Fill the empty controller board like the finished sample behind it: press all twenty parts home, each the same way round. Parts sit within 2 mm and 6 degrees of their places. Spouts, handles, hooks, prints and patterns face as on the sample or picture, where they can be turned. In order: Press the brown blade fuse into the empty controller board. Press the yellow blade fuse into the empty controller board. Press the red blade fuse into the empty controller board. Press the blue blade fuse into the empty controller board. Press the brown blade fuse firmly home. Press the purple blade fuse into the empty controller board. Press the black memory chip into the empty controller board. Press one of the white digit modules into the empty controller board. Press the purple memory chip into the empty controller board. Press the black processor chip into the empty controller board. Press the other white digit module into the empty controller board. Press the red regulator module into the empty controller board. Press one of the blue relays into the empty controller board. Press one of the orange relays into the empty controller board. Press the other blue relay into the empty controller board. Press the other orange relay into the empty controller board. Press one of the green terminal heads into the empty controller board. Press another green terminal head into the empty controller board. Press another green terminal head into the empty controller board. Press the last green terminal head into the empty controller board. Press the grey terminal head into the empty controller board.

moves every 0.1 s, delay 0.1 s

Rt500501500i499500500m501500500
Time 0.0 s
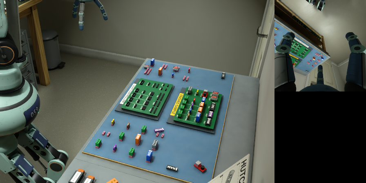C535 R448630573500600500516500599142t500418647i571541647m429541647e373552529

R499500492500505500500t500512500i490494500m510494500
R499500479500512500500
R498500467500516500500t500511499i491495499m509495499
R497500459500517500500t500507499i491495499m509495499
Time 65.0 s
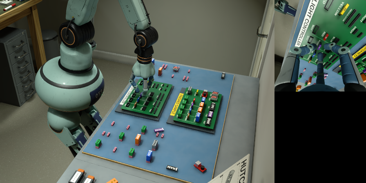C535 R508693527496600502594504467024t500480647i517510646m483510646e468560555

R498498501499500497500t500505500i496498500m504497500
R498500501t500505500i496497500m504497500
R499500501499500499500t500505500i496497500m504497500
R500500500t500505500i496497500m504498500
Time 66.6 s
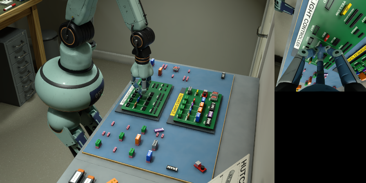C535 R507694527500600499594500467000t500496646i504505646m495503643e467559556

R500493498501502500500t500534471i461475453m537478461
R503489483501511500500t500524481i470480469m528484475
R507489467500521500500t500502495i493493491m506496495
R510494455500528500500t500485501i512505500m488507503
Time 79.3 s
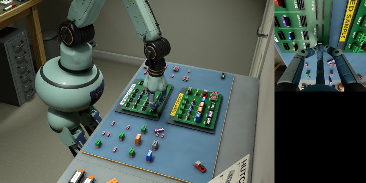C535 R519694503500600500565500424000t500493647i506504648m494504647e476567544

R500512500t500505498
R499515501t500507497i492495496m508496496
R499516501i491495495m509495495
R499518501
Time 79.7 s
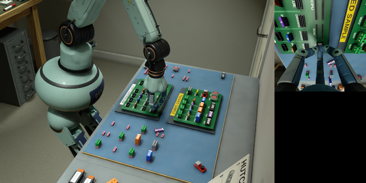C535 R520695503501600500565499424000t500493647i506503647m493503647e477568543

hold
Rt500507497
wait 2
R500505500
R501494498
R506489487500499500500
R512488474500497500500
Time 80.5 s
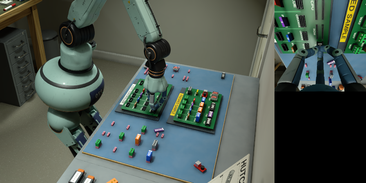C535 R520695503500600500565500424000t500493647i506504647m494504647e477568543

R518494465500496500500
R521500460500496500500
R520507461500496500500
R517512466499496500500
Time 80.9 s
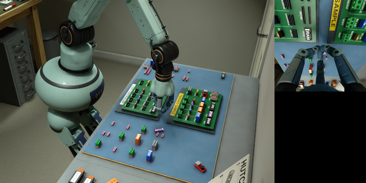C535 R527692489500600501568501427000t500493647i506504647m494504647e480572537

R510516479499497500500
R504516492t500505498i493496497m506496497
R501511499499499499500
R500503500
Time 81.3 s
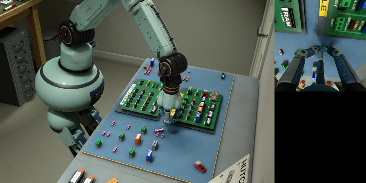C535 R531698479499600501571501430000t500493647i506504648m494504647e485580529

Rt500505497i494496496
Rm506497496
hold
R500500501500499500500t500504498m506497497
R499493507501494501500t500499499i498499498m502499498
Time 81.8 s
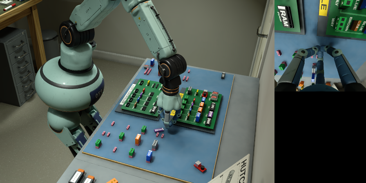C535 R531698479500600500572500430000t500493647i506504648m493504647e485580529

R498485516501487502500t500489499i508505499m492504499
R496482531500484502500t500483499i515509499m486508499
R494486544500483502500t500484500i515509500m486509500
R492490551500483502500
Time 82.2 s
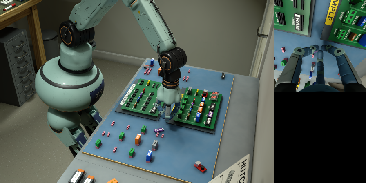C535 R530693486498600500582501443013t500484646i512507646m488507646e483576534

R492494553500484502500
R493497553500484502500i501500500m498500500
R493498553500483502500
R492499553501483502500
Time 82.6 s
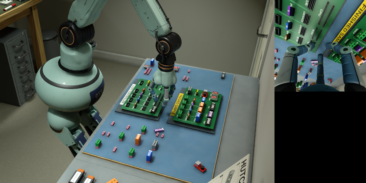C535 R527690509496600498594503465035t500475647i522513647m479513646e479567547

R492499553501483502500
R492500553500484502500
R493500553500484501500
R493500553500483501500
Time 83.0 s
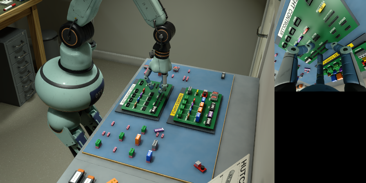C535 R524690532494600496599506489034t500475647i522513647m478512646e474562558

R492500553500483502500
R493501552500484502500
R493501552500484502500
R493501553499484501500
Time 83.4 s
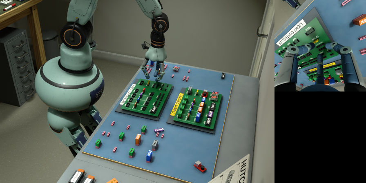C535 R521690556493600493599508515034t500474647i522513647m478512646e471559566

R493501553499484501500
R492501553500483501500
R493502552500483501500
R494504552499484501500
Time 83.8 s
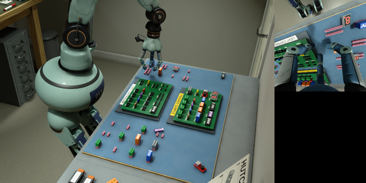C535 R518690579494599489592510539034t500474647i522513647m478512646e470559573

R494507549499484501500
R496511536500487501500
R498514520500491501500
R500511508500495501500
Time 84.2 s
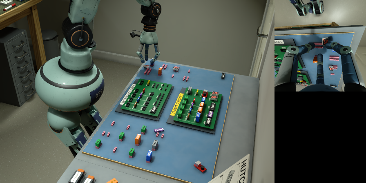C535 R515693599495599486581512558034t500475647i522513647m478512646e474560581

hold
hold
hold
R499505500501500500500
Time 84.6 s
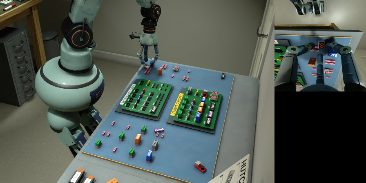C535 R515696601495599485578513562034t500475647i522513647m478512646e476562583

R499510500502500501500
R500512500
R500511500t500505500i495497500m504498500
R500508500
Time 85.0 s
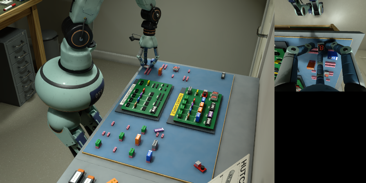C535 R515699601494599487578513562034t500475647i522513647m478512646e479563584

R500505500t500505500i495497500m504498500
Rt500505500i495497500m504498500
Rt500505500i495497500m504498500
Rt500501500i498499499m501500500
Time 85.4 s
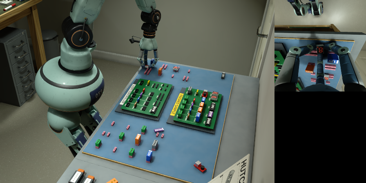C535 R515702601494599487578513562024t500480647i517510647m482510647e481565585

Rt500504498i494496497m505497498
Rt500507496i490494494m509495495
Rt500509495i488493493m511494494
Rt500508496i489493494
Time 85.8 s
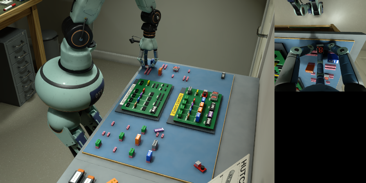C535 R515702601494599487578513562021t500481647i515509647m483509646e481565585

R500496500501500499500
R501491498503500499500
R504482489504500499500m509495496
R509475477504500499500
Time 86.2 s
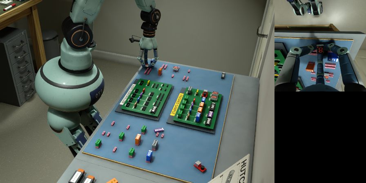C535 R515700600495599489578511562020t500481646i515509646m484509646e479563584

R514478464503500499500
R517486456503499499500
R520493452503499499500
R520497451503500499500
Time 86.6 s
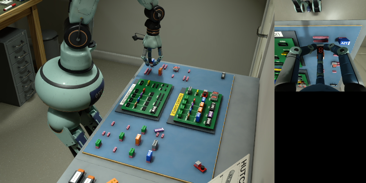C535 R520691586497600495578506563020t500481646i515509646m484509646e472559575

R520500450503500499500
R520501451503499499500
R520502452502499499500
R518504455502499499500
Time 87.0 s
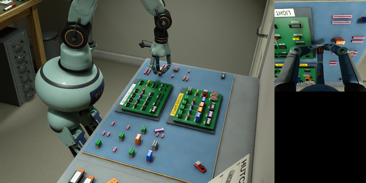C535 R529691565498600500577501564020t500481646i515509646m484509646e474561567

R513509468503500499500
R507512482503500499500i491492495
R503508493
hold
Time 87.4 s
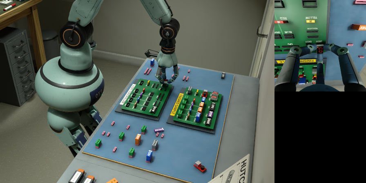C535 R535694550499600505577497564020t500481646i515509646m484509646e480565561

hold
hold
R500501500
R501503500501501500500
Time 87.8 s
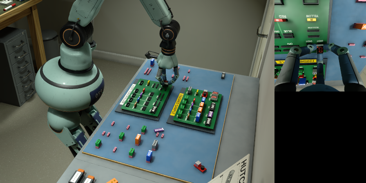C535 R535695550500600505577497564020t500481646i515508646m484509646e481565560

R501504501
R500504500
R499503500
R500503500
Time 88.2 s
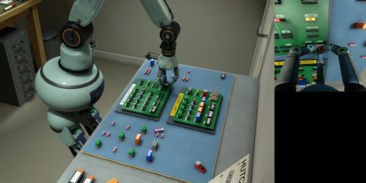C535 R535696550500600506577496563020t500481646i515508646m484509646e482566560

hold
Rt500506498i493495497m507496497
Rt500502499i497498499m502499499
Rt500499500i501501500m499501500
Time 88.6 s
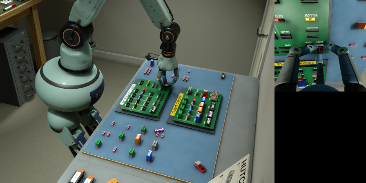C535 R535697550500600506577496563020t500481646i515508646m484509646e482566560

Rt500497500i503502500m497502500
hold
hold
Ri502501500
